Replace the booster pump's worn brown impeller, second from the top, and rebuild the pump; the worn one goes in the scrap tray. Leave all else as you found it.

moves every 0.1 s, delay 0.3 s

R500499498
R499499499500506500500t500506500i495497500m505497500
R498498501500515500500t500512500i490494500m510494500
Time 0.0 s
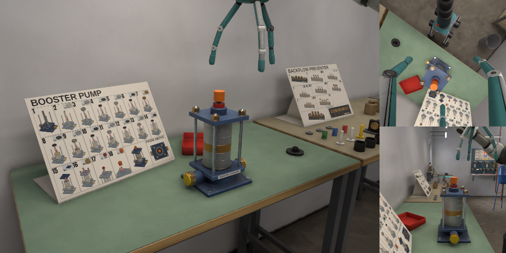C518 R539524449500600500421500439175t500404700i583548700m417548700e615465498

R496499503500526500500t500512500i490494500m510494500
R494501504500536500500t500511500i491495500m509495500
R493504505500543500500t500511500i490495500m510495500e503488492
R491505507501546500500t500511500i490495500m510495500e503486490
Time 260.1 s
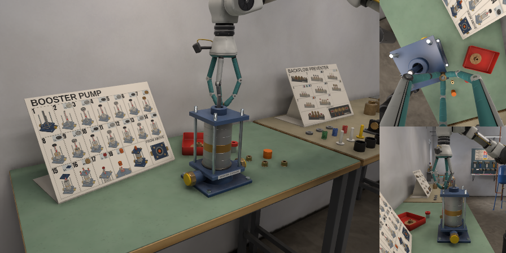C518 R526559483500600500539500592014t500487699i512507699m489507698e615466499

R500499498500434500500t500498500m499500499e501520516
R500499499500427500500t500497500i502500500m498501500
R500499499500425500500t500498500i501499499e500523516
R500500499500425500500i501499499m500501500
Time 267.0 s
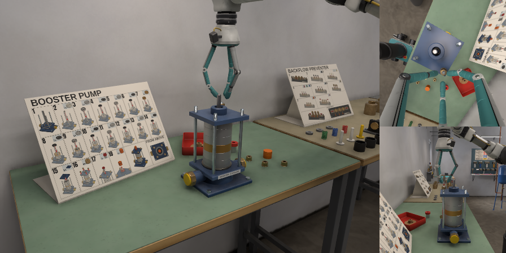C518 R528551484500600500445500584023t500481699i515509699m485509699e617471505

R534529525500457499500e528525531
R534539525500457500500e530531532
R532547523500457500500e529532529
R529552521500458500500
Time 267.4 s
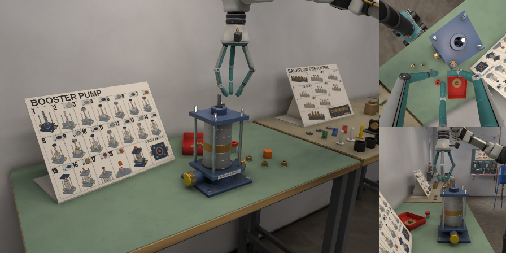C518 R536552490500600500412500548028t500480699i517510700m482510699e626474513

R525555517500458500500
R521557515501458500500
R517559511501457500500
R514560509501457500500e508535511
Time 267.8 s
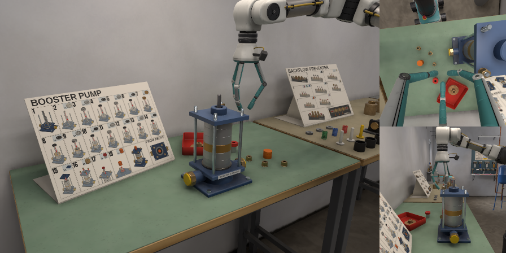C518 R547567499500600500400500500028t500479699i517510699m482510700e636484523

R510558506500457500500
R507552504500457500500
R504545502500460500500
R502537500501466500500
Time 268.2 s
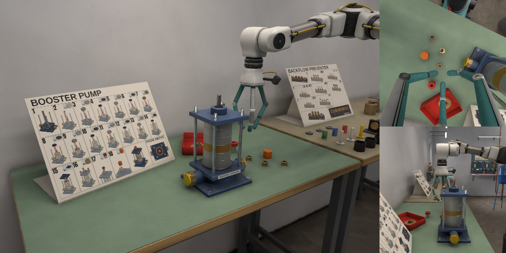C518 R554587504500600500412500452028t500479699i517510699m482510700e641497529

R501526499501475500500
hold
R500504499
hold
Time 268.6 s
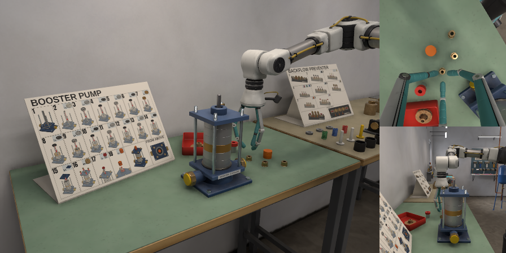C518 R556604505500600500444500417028t500479699i517510699m482510700e641507531

hold
hold
hold
hold
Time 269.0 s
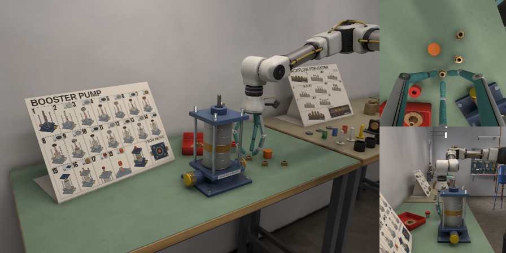C518 R556607505500600500454500411028t500479699i517510699m482510700e640509531

R499499499
hold
hold
R500499499
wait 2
R500506499
R500513499
R500517499e499509500
R500515499e499507500
R500510499e500505500
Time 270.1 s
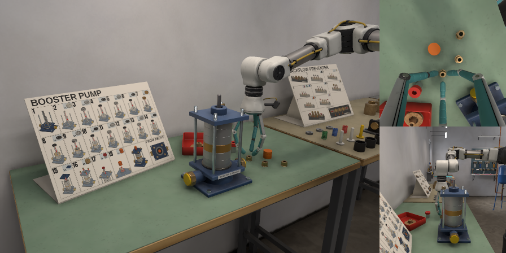C518 R556608505500600500454500411028t500479699i517510699m482510700e640510531

Re500503500
hold
Rt500502500i498499500m502498500
Rt500504500i496498500m504497500
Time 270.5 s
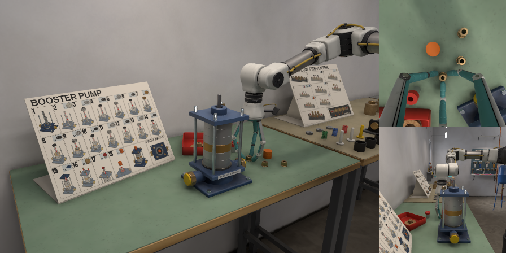C518 R556613506500600500454500411028t500479699i517510699m482510700e639512530

Rt500504500m504497500
Rt500504500i496498500m505498500
Rt500504500i497498500m503498500
Rt500503499i495497498m505497498
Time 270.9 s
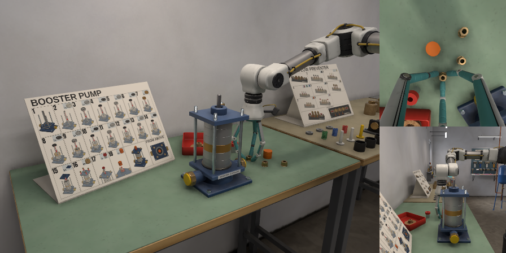C518 R556614506500600500454500411022t500482699i515509699m485508700e639512530

Rt500508497i488493495m513493495
Rt500515494i480488491m521489491
Rt500516494i479488491m522489491
hold
Rt500514495m520488491
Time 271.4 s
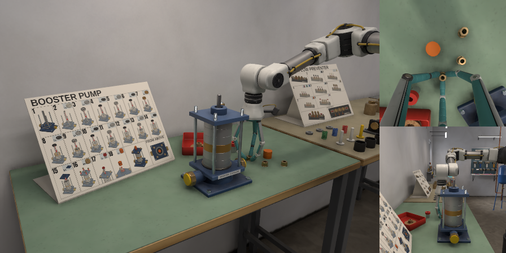C518 R556614506500600500454500411015t500486699i512507699m488506699e639512530

hold
hold
R500492498
R500483498500498500500
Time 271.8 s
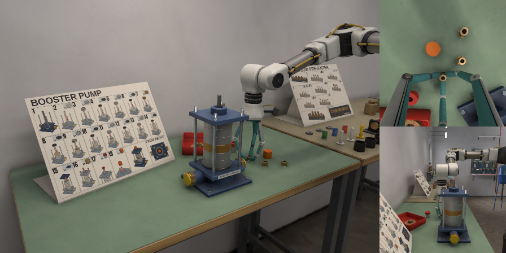C518 R556614506500600500454500411014t500487698i512507699m489507699e639512530

R499471498500492501500
R499462497500485500500
R498452496500475500500
R496444494500468500500e501471497
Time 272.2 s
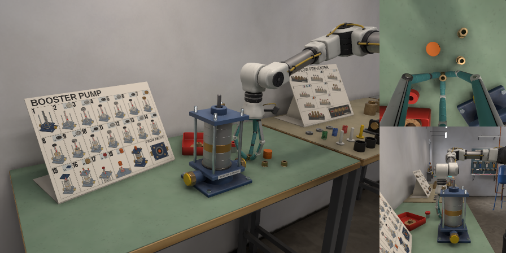C518 R556612505500600500454500411014t500487698i512507699m489506699e640511530

R494437490500464500500e499468495
R492434486500463500500e496468493
R489433481500463499500
R487435478500462499500
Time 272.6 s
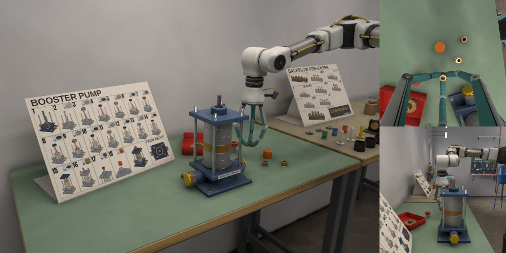C518 R555597505500600500477500403014t500487698i512507699m489506699e641504530

R484437474500462499500e485475487
R482439471500462500500e482475485
R480441467500462500500e478476482
R477443464500463500500e472479479
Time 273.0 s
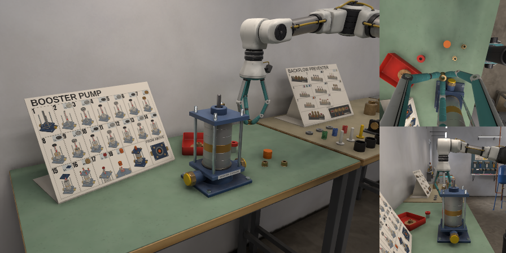C518 R552575500500600500520500402014t500487698i512507699m489506699e639493528

R475449459500463500500e468482476
R472453456500462500500e465485473
R470459452500462500500e462486469
R468464449500462500500
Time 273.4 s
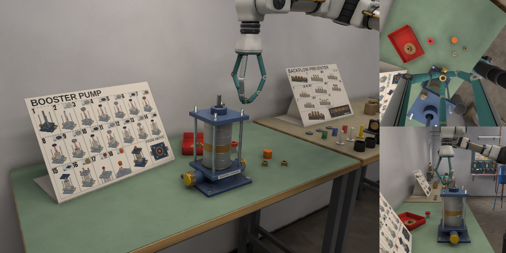C518 R545555490500600500561500420014t500487698i512507699m489506699e631485522

R466473445500463500500
R465483444500463500500m521488490
R466498446500462500500i479489490e460507463
R470511452500462500500
